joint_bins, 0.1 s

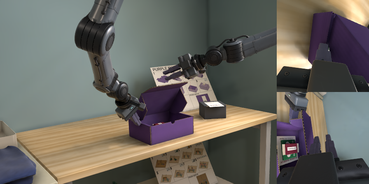R joints -10 35 -56 112 10 -12 -60, 326 8 282, 63 68 -38, 46 7 89, 16. L joints -4 30 -34 81 -29 -15 80, 362 143 90, 34 -53 -78, 12 -80 59, 0. Torso joints 776. Base. Camera -827 675 450, 90 -41 -17, -42 -91 -4

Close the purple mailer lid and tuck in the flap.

128 128 128 128 128 128 128 44 128 128 128 128 128 128 128 0 128 128 128 128
